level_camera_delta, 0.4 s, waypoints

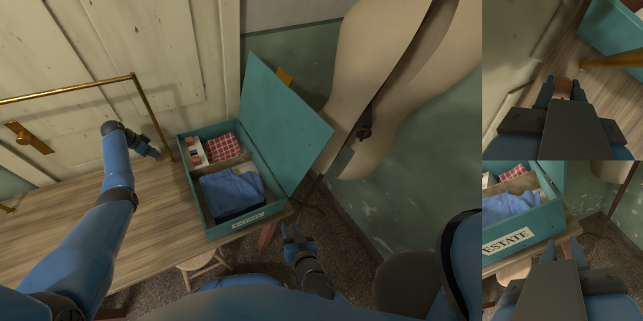R 171 674 217, -8 51 86, 99 0 10, 30. L -410 687 569, 26 92 28, 72 1 -69, 35. Base. Head -6 53. Camera 751, 0 79 61, 100 0 0

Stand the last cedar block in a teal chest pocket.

R500500500499500500500 L500470450500486500490 B500501500
